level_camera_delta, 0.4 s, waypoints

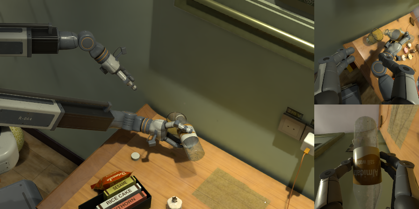R 203 1403 1216, 92 -10 -37, 10 100 -2, 52, tips 0 -35 145, 12 35 147, -12 33 146. L -15 1334 1416, 69 71 -13, 24 -39 -89, 56, tips 0 37 145, 12 -36 146, -12 -36 147. Camera 1537, 4 71 70, 100 -6 0

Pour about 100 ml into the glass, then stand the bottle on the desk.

R501516500539500510486t500514498i500488498m500489498 L500500500500500500501t500501500i500500500m500500500
